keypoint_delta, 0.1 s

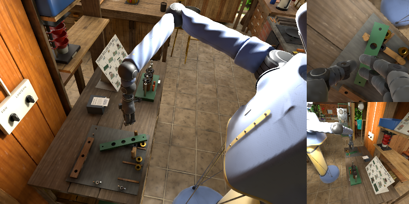R -90 934 723, -5 100 -2, 45 0 -89, 3, tips 0 -13 176, 15 12 178, -15 12 178. Base. Camera 1116, 5 73 69, 100 -7 0

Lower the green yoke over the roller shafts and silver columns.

R501500501502500496498500504t500502500i500499500m500499500 B500500500
